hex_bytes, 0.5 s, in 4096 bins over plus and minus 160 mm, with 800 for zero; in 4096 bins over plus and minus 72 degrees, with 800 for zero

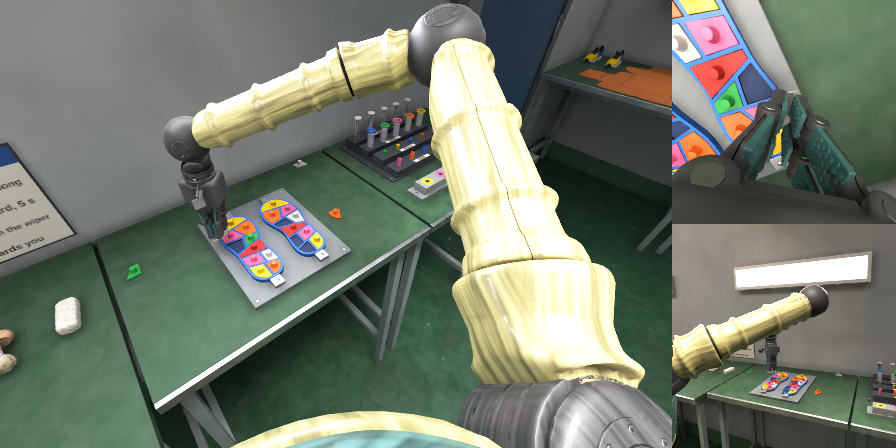R -285 544 568, 0 100 -1, -100 0 8, 7. Base. Camera 1481, 0 69 73, 100 0 0

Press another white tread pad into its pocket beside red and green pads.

88264385B8088044DCFFF800800800
